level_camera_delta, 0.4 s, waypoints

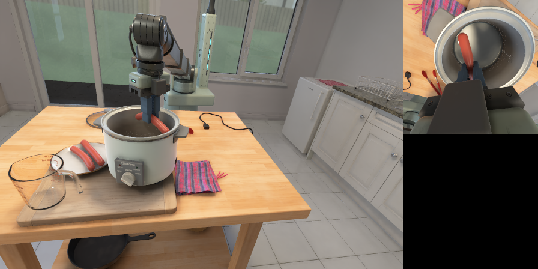R -116 255 545, 0 100 0, -66 0 -75, 14. Camera 1343, 5 48 88, 99 -11 0

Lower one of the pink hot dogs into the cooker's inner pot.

R500579500500500500497
